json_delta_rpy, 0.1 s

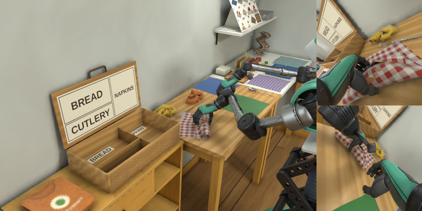R 576 -190 909, 2 2 -100, 69 72 3, 35, tips 15 22 124, 21 72 125, 4 72 125, -13 72 121, -27 75 109. L 617 23 834, 16 11 -98, -81 -55 -19, 62, tips 16 1 124, 21 -77 125, 4 -75 126, -13 -73 122, -28 -70 110. Base. Camera -87 1342 1712, 54 -70 -46, -80 -61 0

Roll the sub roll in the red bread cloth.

{"left": {"position": {"x": -3.6, "y": -0.1, "z": 0.3}, "rotation": {"roll": -1.6, "pitch": 2.4, "yaw": -1.2}, "grip": 0.49}}
